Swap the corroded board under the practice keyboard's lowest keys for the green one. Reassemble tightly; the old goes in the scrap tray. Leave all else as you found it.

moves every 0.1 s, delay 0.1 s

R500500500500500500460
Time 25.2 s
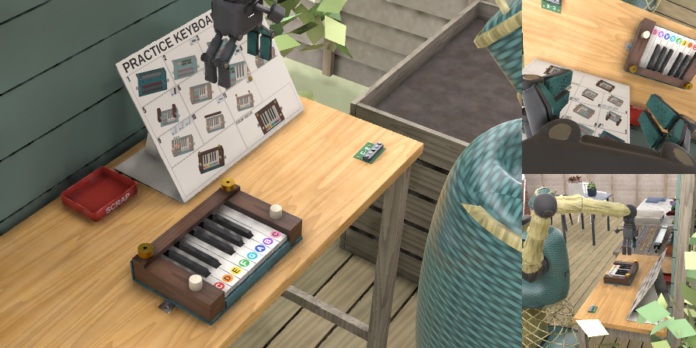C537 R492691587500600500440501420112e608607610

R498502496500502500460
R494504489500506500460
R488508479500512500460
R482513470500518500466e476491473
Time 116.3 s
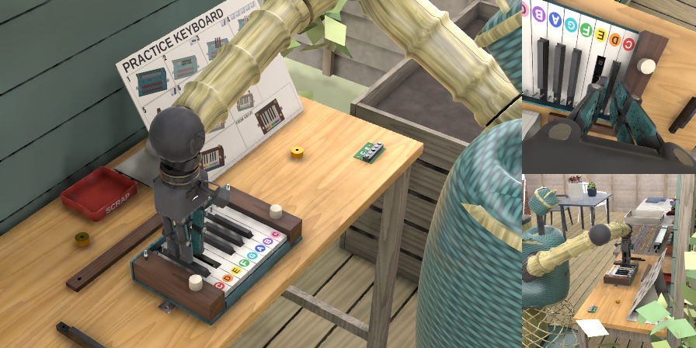C537 R469739520501600501440501420016e543652610

R500513500
R500512500e496507501
R500508500e497506501
R500504500e499503500
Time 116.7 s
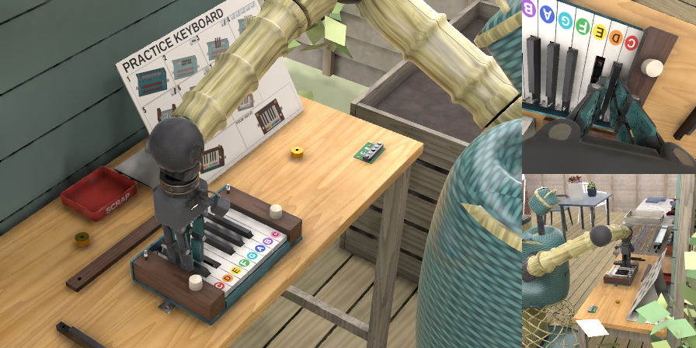C537 R469744520501600501440501420016e542654610

Re499501499
R500500500
hold
hold
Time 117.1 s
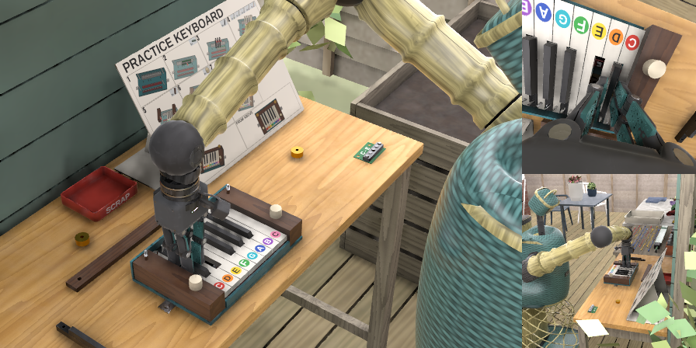C537 R469745520501600501440501420016e542654610

R500500500500500500484
hold
hold
hold
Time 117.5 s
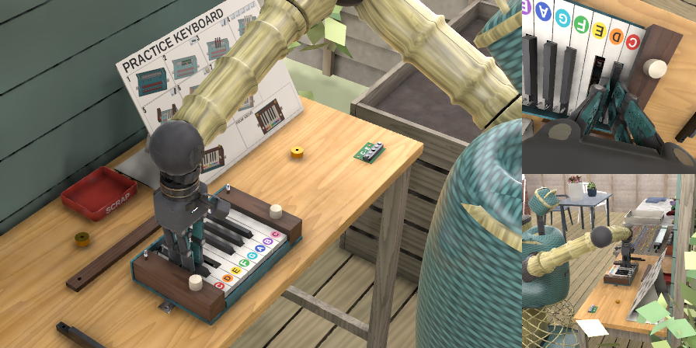C537 R469745520501600501440501420010e542654610

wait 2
R500498500
R500496500
R500493499
R500491499
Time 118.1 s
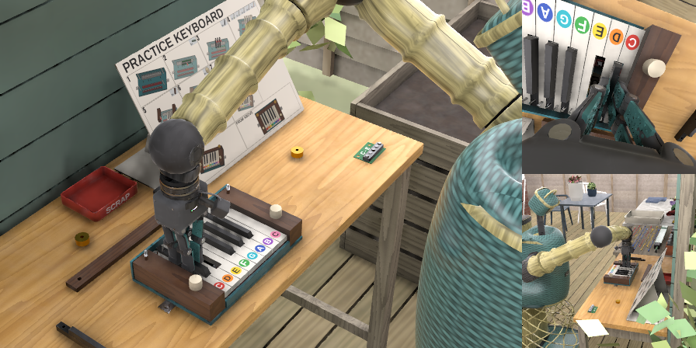C537 R469744520501600501440501420010e542654610

R500489500
R500489500
R500489500e502498500
R500490499e502498500
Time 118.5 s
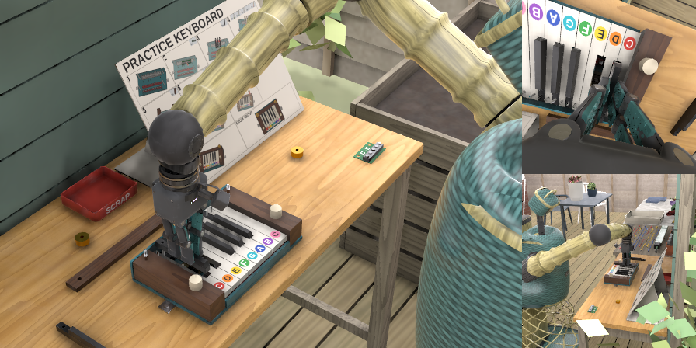C537 R469739520501600501440501420010e543652609

R500494500e501498500
Re500499500
R500500500
hold
R500498499
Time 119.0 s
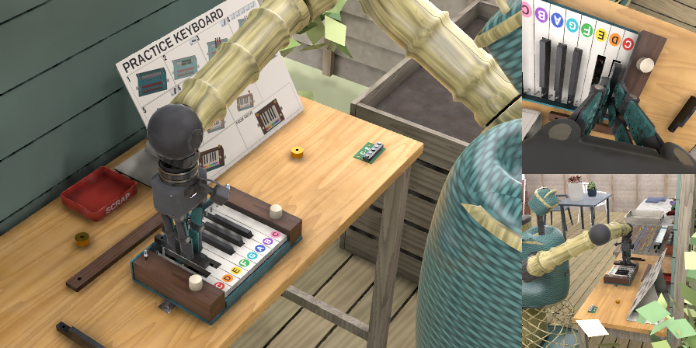C537 R469737520501600501440501420010e544651610

R499492499
R497485497
R488481488e493496487
R477482477e483500476
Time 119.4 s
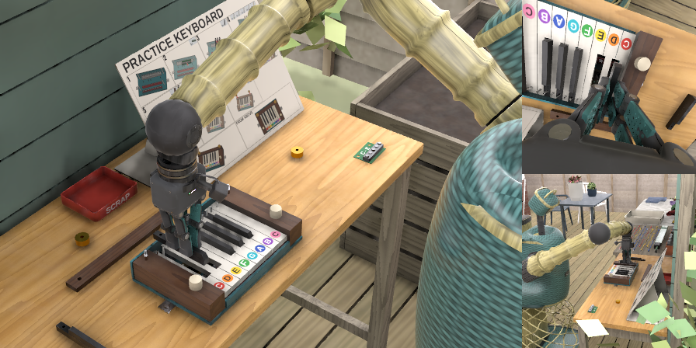C537 R469734519501600501440501420010e544649609

R467495468e474505465
R462508463e468511459
R461518462e467517458
R463524464e469520460
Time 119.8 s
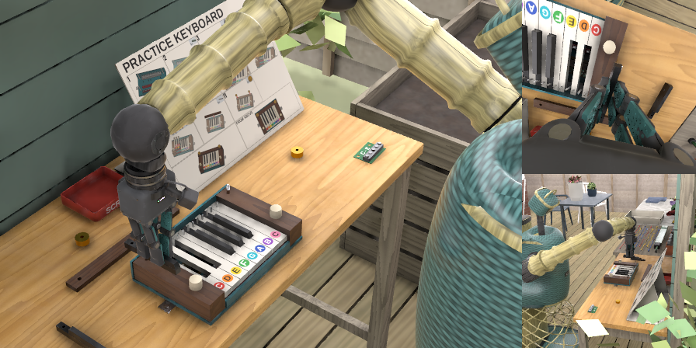C537 R456731507502600501440502420010e534652595

R467528468e473522464
R472529473e477521469
R480527481e483520479
R487524488500501502500e489515487
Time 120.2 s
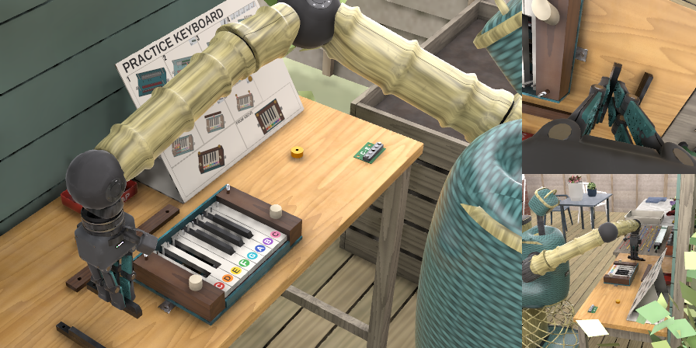C537 R441744492502600501440502420010e520663577

R494519494
R498513498
R500507500
hold
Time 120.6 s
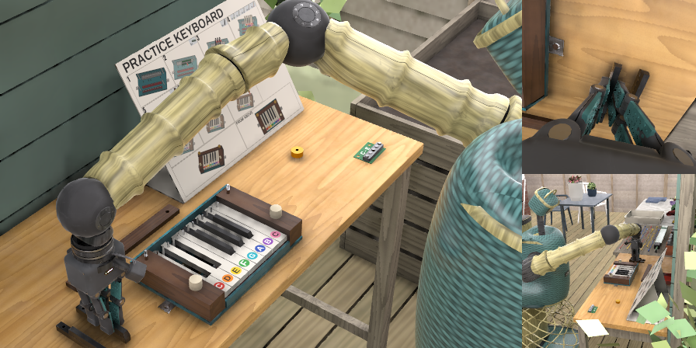C537 R438751489500600501439501420010e519666575

hold
R501501500500500500510
R500501500500500500509
hold
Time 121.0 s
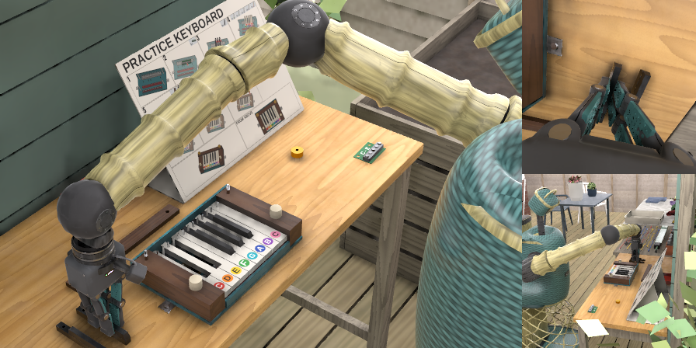C537 R438751489500600501439501420011e519666575

hold
hold
hold
R501492500
R501484500500500500497
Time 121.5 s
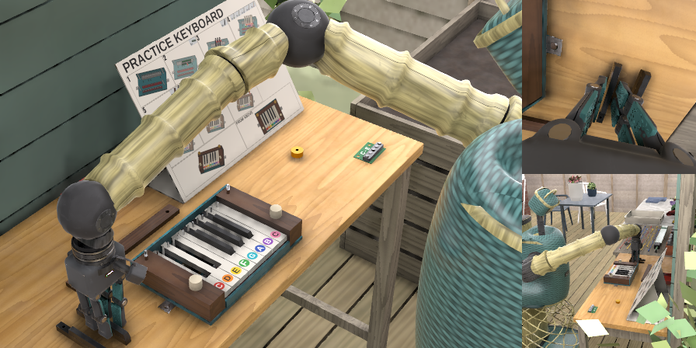C537 R438751489500600501439501420020e519666575

R503476503e505490504
R508471507e509487510
R519470518e517481522
R530473530e524478534
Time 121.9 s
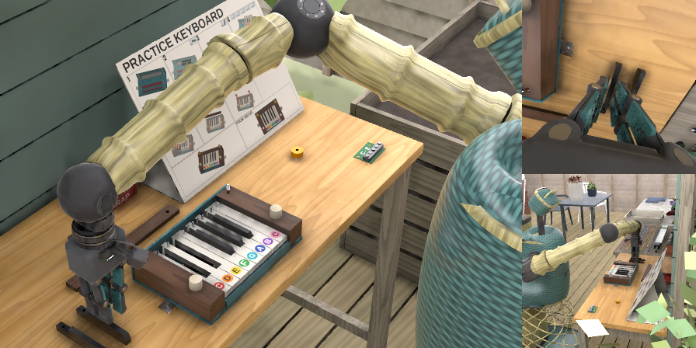C537 R441741492500600501439501420016e523659580

R537481537e528481543
R539491540e530485545
R539499540e530489544
R539504538e529494541
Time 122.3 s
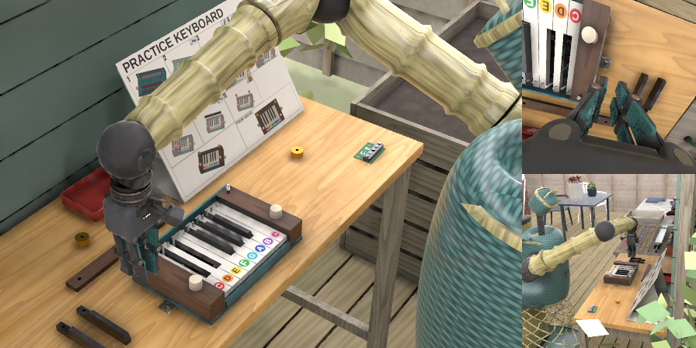C537 R456734508499600501439500421016e536652599

R534509533e525498535
R527511527e519501527
R518512518e512502518
R511511511e506503510
